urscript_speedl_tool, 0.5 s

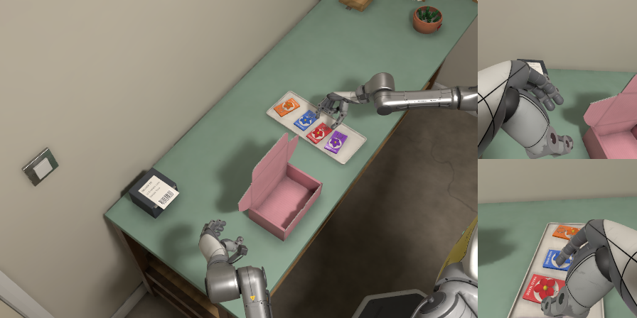R 276 1431 1110, -44 77 -45, -68 4 73, 35, tips 13 16 134, 16 86 135, 7 47 80, -11 44 72. L -57 1282 604, 45 67 59, 80 0 -60, 48, tips 13 -19 134, 25 -83 135, 6 -83 135, -11 -84 131. Base. Camera 1500, -2 83 55, 100 3 0

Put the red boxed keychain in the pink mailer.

speedl(in_tool([-0.029, 0.010, 0.090, 0.00, 0.00, 0.00]), a=5) # right
rq_move(170) # right
set_thumb([0.000, 0.000, 0.000]) # right
set_index([0.000, 0.000, 0.000]) # right
set_middle([0.000, 0.000, 0.000]) # right
set_ring([0.000, 0.000, 0.000]) # right
speedl(in_tool([0.000, 0.000, 0.000, 0.00, 0.00, 0.00]), a=5) # left
rq_move(137) # left
set_thumb([0.000, 0.000, 0.000]) # left
set_index([0.000, 0.000, 0.000]) # left
set_middle([0.000, 0.000, 0.000]) # left
set_ring([0.000, 0.000, 0.000]) # left
set_base([0.000, 0.000, 0.000])
